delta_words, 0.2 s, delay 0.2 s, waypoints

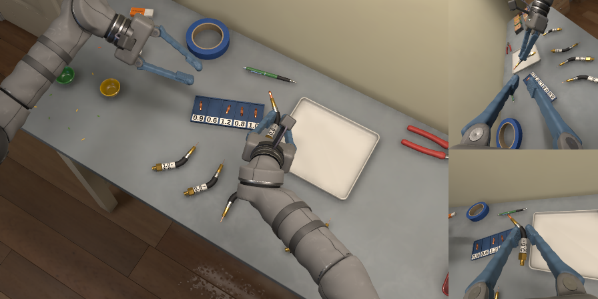R 86 1084 544, 19 56 81, 95 10 -30, 12. L -100 1003 624, 83 47 -29, -55 64 -54, 20. Camera 1177, -3 92 40, 100 3 0

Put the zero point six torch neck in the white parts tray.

R right 30 down 12 near 11 tipnear 7 cw 16 close 6 L left 8 up 3 tipnear 20 ccw 11 tipleft 7
